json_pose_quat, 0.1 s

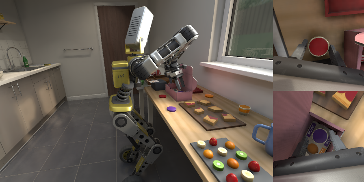R 368 -70 93, 26 -31 -91, -77 -64 0, 60. L 400 199 44, 20 -7 -98, -34 -94 0, 60. Base. Camera -84 -967 405, 12 94 -33, 99 -14 -5
{"right": {"position": [0.368, -0.070, 0.093], "rotation": [0.087, 0.886, -0.415, 0.190], "gripper": 0.060}, "left": {"position": [0.400, 0.199, 0.044], "rotation": [0.016, 0.979, -0.174, 0.103], "gripper": 0.060}, "base": [0.000, 0.000, 0.000]}

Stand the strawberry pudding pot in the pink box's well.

{"left": {"rotation": [0.016, 0.979, -0.173, 0.103], "gripper": 0.057}}
